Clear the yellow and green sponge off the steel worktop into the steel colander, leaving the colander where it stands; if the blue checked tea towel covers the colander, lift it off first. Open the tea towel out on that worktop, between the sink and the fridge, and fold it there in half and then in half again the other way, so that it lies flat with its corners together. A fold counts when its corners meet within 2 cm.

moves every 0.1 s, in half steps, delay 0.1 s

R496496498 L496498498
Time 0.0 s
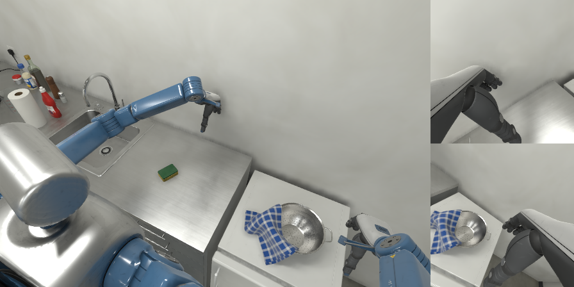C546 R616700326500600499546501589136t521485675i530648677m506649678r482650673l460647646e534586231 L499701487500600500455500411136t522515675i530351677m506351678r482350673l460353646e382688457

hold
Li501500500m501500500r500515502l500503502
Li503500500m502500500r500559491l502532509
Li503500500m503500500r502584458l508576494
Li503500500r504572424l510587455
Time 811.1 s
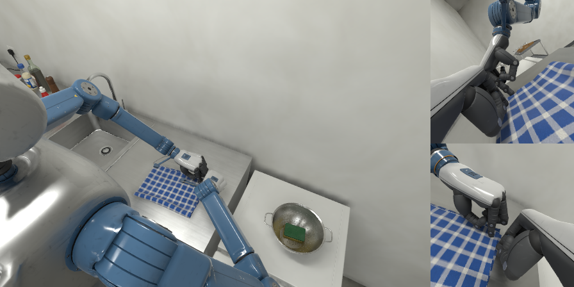C546 R495771423482598512545497589000t530562614i524568677m509562606r486557594l469555585e541708287 L488768437545586477423550539000t530438614i525433677m509438605r485442594l469445585e365652459

L496500492
L496500490i500499500
L496498490500502500500
L495498488
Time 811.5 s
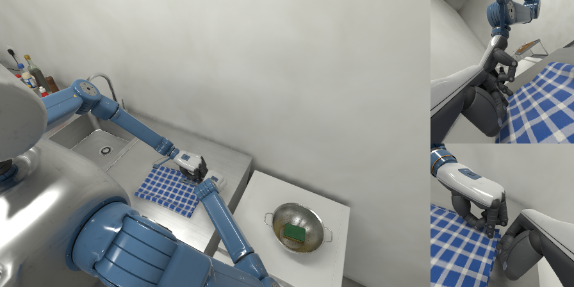C546 R495771423482598512545497589000t530562614i524568677m509562606r486557594l469555585e541708287 L488768436545587477423550539000t530438614i525434676m509438605r485442594l469445585e364652459

Ri499504501 L497500488i499497501
L498500490
hold
Li499497501
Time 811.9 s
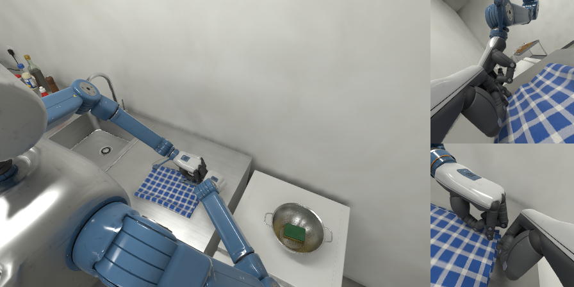C546 R495771423482598512545497589000t530562614i525567677m509562606r486557594l469555585e541708287 L487768435544587477423550539000t530438614i525433677m509438605r485442594l469445585e364652459

hold
hold
hold
Ri499505502
L498498498
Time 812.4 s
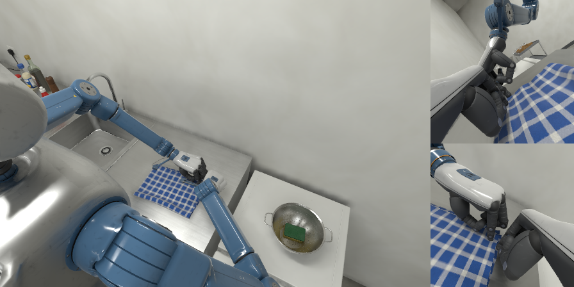C546 R495771423482598512545497589000t530562614i525567677m509562606r486557594l469555585e541708287 L487768434544587477423550539000t530438614i524431677m509438605r485442594l469445585e364652459

L498496498i500499500
hold
L500496500
L500498502
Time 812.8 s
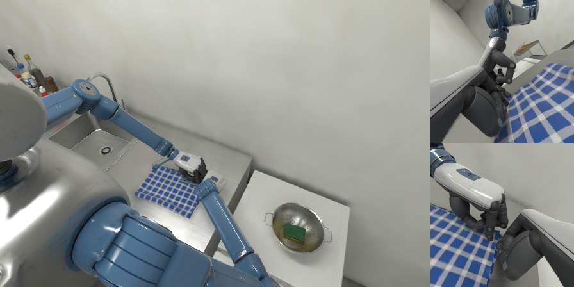C546 R495771423482598512545497589000t530562614i524569677m509562606r486557594l469555585e541708287 L487768434544587477423550539000t530438614i525433676m509438605r485442594l469445585e364652459

L500498504i499496501
L500498504
L500498504i499495502
L500498504
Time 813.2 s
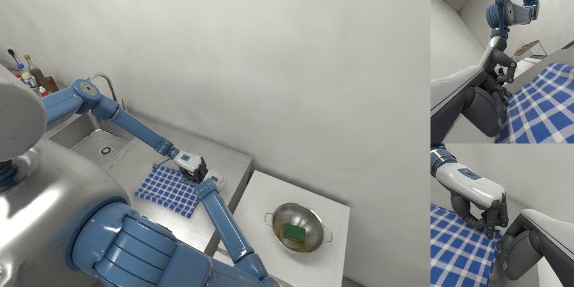C546 R495771423482598512545497589000t530562614i524569677m509562606r486557594l469555585e541708287 L488768435544586477423550539000t530438614i525434676m509438605r485442594l469445585e364652459

L500498504
L500498502
Ri499502500 Li500502499
Ri500501500
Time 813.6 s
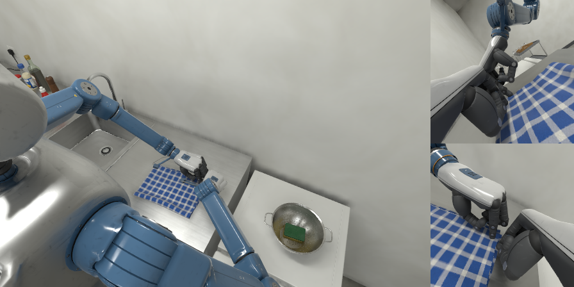C546 R495771423482598512545497589000t530562614i524569677m509562606r486557594l469555585e541708287 L488768436544586477423550539000t530438614i524429678m509438605r485442594l469445585e365652459

Ri500498499 Li500502499
Ri501494498 Li501503499
Ri501492498 Li501504499
Ri501493498 Li501504499
